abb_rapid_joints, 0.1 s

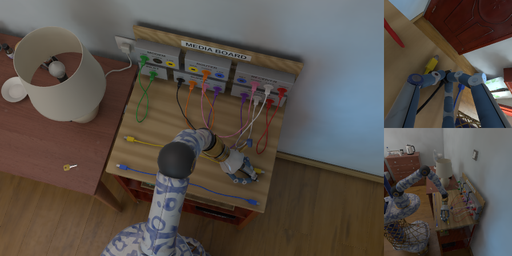R joints 6 53 -7 104 120 -54 35, 437 -274 820, -27 -73 -63, -94 7 32, 7, tips 0 -14 146, 5 3 142, -11 8 146. Torso joints 522. Base. Camera 92 -105 2248, 33 4 -94, 12 -99 0
MoveAbsJ [5.9,52.7,-7.1,103.8,119.8,-54.1,35.2], vmax, fine, tool0;
g_MoveTo 7.0;
Set_thumb [0.0,-14.5,145.6];
Set_index [5.4,3.0,142.5];
Set_middle [-10.9,8.4,145.6];
Set_torso [522.5];
Set_base [0.0,0.0,0.0];

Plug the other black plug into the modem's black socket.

MoveAbsJ [6.4,46.2,-6.4,105.6,121.3,-57.1,30.8], vmax, fine, tool0;
g_MoveTo 0.0;
Set_thumb [0.0,-8.0,142.6];
Set_index [3.0,2.0,141.0];
Set_middle [-3.1,-0.5,140.4];
